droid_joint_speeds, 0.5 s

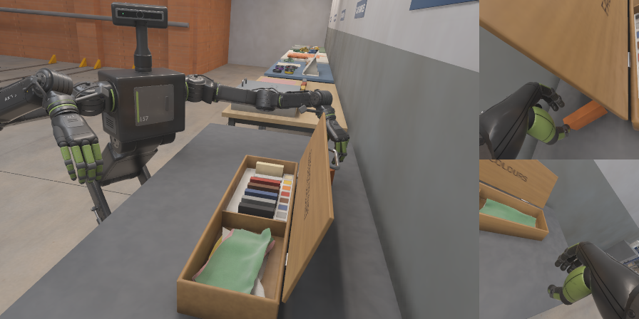R joints 75 79 -50 112 73 -75 31, 484 -385 1010, 16 0 -99, 99 0 16, 37, tips 15 21 124, 21 73 126, 4 73 125, -13 73 121, -28 75 110. L joints 77 54 -59 66 78 -66 -7, 628 411 911, 4 0 -100, -97 23 -4, 34, tips 15 -22 124, 24 -71 125, 6 -72 125, -10 -40 66, -22 -39 60. Torso joints 311. Base. Camera 1188 -615 1357, -65 65 -39, 68 73 7

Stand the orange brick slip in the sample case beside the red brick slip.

[0.00, 0.00, 0.00, 0.00, 0.00, 0.00, 0.00, 0.62, 0.000, 0.000, 0.000, 0.000, 0.000, 0.000, 0.000, 0.000, 0.000, 0.000, 0.000, 0.000, 0.000, 0.000, 0.000, -0.13, 0.01, -0.01, 0.11, -0.05, 0.14, 0.10, 0.64, 0.000, 0.000, 0.000, 0.000, 0.000, 0.000, 0.000, 0.002, 0.000, 0.000, 0.000, 0.000, 0.000, 0.000, 0.000, 0.000, 0.000, 0.000, 0.000]
